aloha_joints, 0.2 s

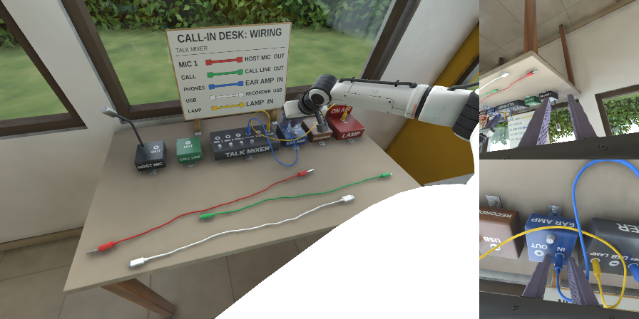R joints 67 76 -80 88 61 -50 43, 567 -544 70, 53 -19 -82, 34 94 0, 32. L joints -47 63 52 121 108 -56 -41, 419 358 194, 61 -55 -57, 67 74 0, 32. Torso joints 342. Base. Head -33 46. Camera 138 -44 532, 58 -38 -72, -54 -84 0
[-0.821, 1.101, 0.915, 2.110, 1.891, -0.970, -0.709, 0.25, 1.162, 1.320, -1.392, 1.532, 1.071, -0.866, 0.755, 0.25, 0.342, 0.000, 0.000, 0.000, -0.576, 0.805]

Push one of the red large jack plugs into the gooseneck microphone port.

[-0.821, 1.100, 0.915, 2.110, 1.891, -0.970, -0.710, 0.25, 1.175, 1.370, -1.377, 1.612, 1.071, -0.905, 0.774, 0.25, 0.342, 0.000, 0.000, 0.000, -0.574, 0.804]
